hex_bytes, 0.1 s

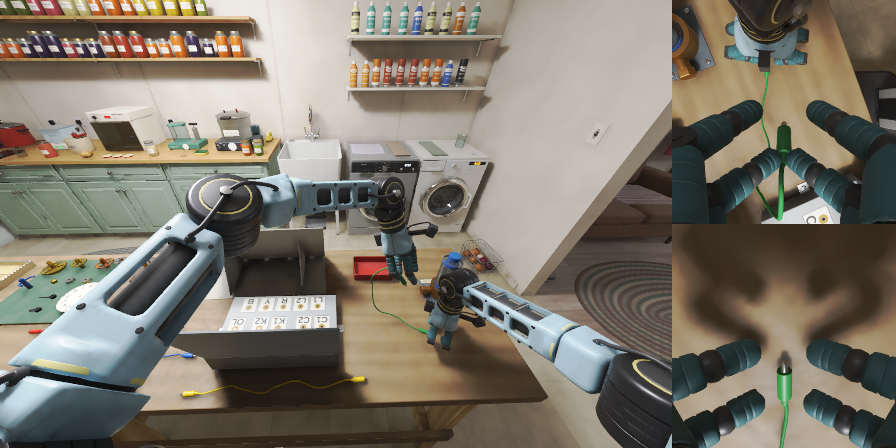R 295 654 349, 0 100 -1, -40 -1 -92, 24, tips 19 -20 109, 19 20 109, -19 20 109, -19 -20 109. L 175 428 380, 34 92 -21, -35 -8 -93, 28, tips 19 22 131, 19 -22 131, -19 -9 128, -19 9 128. Base. Camera 672, 0 59 81, 100 0 0

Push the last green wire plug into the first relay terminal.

80280A839800800800C9E800800800800800800800800800800800800800800800800800800C04800800800800800800800800800800800800800800800
